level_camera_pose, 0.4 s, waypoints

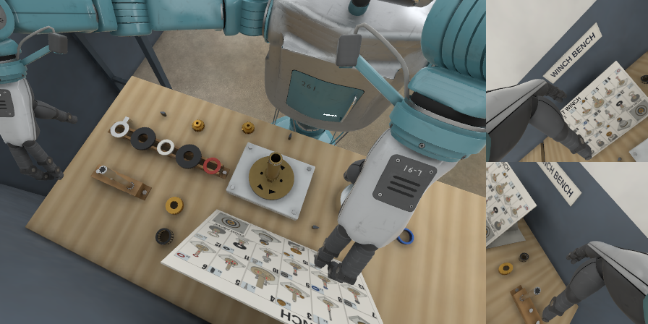R -363 415 199, 0 100 0, -5 0 -100, 96, tips 15 -12 123, 24 105 124, 6 106 125. L 109 314 46, 0 100 0, 39 0 92, 96, tips 15 12 123, 21 -106 124, 4 -106 125. Base. Camera 725, -3 93 36, 100 4 0
R409604300500600500495500400096t500500500i500500500m500500500 L527579262500600500539500592096t500500500i500500500m500500500 B500500500

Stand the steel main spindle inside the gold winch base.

R409614300500600500495500400070t500518501i500481500m500482500
